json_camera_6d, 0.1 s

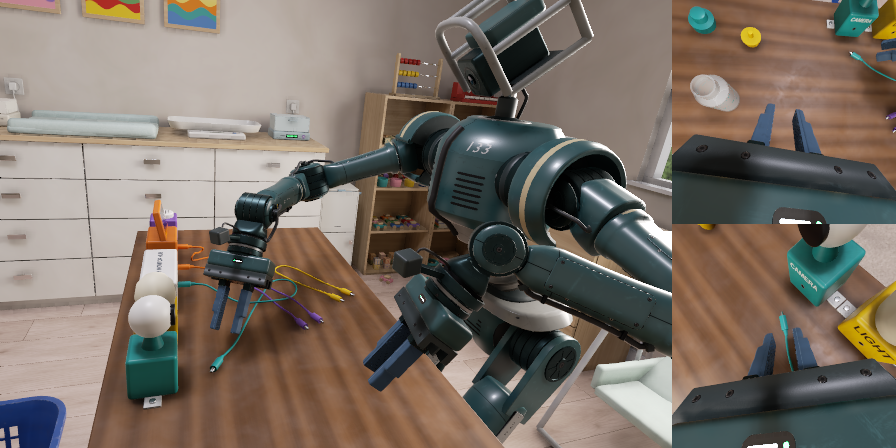R -186 171 749, -19 94 -28, -98 -15 16, 26. L 52 182 549, -65 74 18, -11 -32 94, 26. Base. Camera 476, 9 -94 -32
{"right": {"position": [-0.186, 0.171, 0.749], "rotation": [-0.109, -0.305, -0.946, -0.975, -0.151, 0.161], "gripper": 0.026}, "left": {"position": [0.052, 0.182, 0.549], "rotation": [-0.755, -0.588, -0.292, -0.111, -0.324, 0.939], "gripper": 0.026}, "base": [0.000, 0.000, 0.000]}

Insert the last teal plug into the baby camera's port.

{"right": {"position": [-0.188, 0.177, 0.747], "rotation": [-0.111, -0.305, -0.946, -0.975, -0.151, 0.163], "gripper": 0.026}, "left": {"position": [0.052, 0.182, 0.549], "rotation": [-0.755, -0.588, -0.292, -0.111, -0.325, 0.939], "gripper": 0.026}, "base": [0.000, 0.000, 0.000]}
